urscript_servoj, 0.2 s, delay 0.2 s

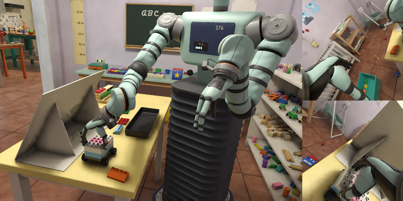R joints 51 10 -35 57 39 -121 143, 572 -164 73, 0 0 -100, 38 -93 0, 65, tips 12 1 104, 18 79 105, 4 79 105. L joints 28 -6 2 123 41 -136 52, 471 173 243, 0 0 -100, -100 0 0, 81, tips 13 10 103, 18 -89 104, 3 -90 105. Torso joints 276. Base. Camera 938 341 457, -75 -57 -33, -61 79 5
servoj([0.8839, 0.1693, -0.6075, 0.9978, 0.6742, -2.1049, 2.4950]) # right
rq_move(49) # right
set_thumb([0.012, 0.001, 0.104]) # right
set_index([0.018, 0.079, 0.105]) # right
set_middle([0.004, 0.079, 0.105]) # right
servoj([0.4952, -0.1100, 0.0369, 2.1395, 0.7214, -2.3794, 0.9070]) # left
rq_move(0) # left
set_thumb([0.013, 0.010, 0.103]) # left
set_index([0.018, -0.089, 0.104]) # left
set_middle([0.003, -0.090, 0.105]) # left
set_torso([0.276])
set_base([0.000, 0.000, 0.0000])

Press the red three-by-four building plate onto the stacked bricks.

servoj([0.6253, 0.3643, -0.5751, 1.5960, 0.7819, -2.3055, 2.3625]) # right
rq_move(9) # right
set_thumb([0.012, -0.007, 0.104]) # right
set_index([0.018, 0.084, 0.105]) # right
set_middle([0.004, 0.084, 0.106]) # right
servoj([0.4934, -0.1091, 0.0354, 2.1395, 0.7206, -2.3773, 0.9068]) # left
set_base([0.000, 0.000, 0.0003])
